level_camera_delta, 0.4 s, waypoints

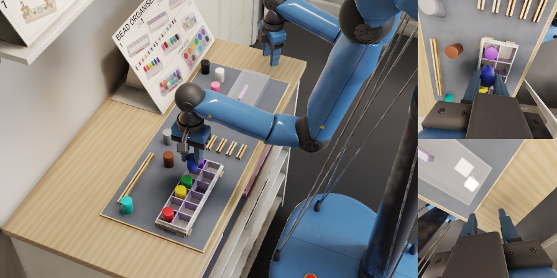R 195 1263 1572, 0 100 0, -37 0 93, 46. L -55 1239 1108, 0 100 0, 92 0 -40, 29. Base. Camera 1344, -1 72 69, 100 1 0

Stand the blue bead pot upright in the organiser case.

R499500500 L500542500500500499471 B500500500
